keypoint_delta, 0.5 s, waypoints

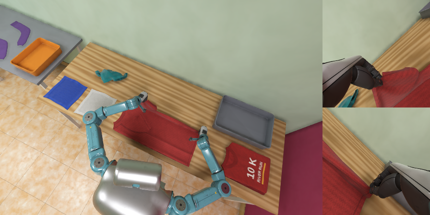R 414 1223 391, 9 98 19, 41 -21 89, 0, tips 15 38 125, 22 50 125, 4 47 124. L -40 1122 610, 9 98 19, -41 21 -89, 0, tips 15 -40 125, 22 -52 126, 4 -50 126. Base. Camera 1296, 7 90 44, 100 -8 0

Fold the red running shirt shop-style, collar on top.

R517500535501500501501500501t503531485i497479490m501493496 L518499535498502496502500504t504468484i497520490m501512493 B463501500
